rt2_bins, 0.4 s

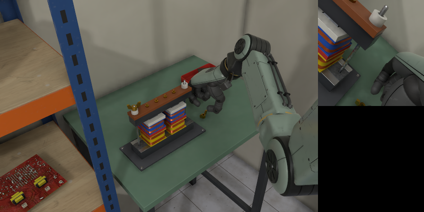R 637 -153 833, 0 0 -100, 93 37 0, 13, tips 22 34 128, 23 79 131, 7 52 89, -13 48 80. Base. Camera 2 288 1440, 72 -33 -61, -45 -89 -6

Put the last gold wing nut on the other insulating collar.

0 128 128 120 128 128 128 227 128 128 128 128 128 128 128 128 128 128 128 128 128 128 128
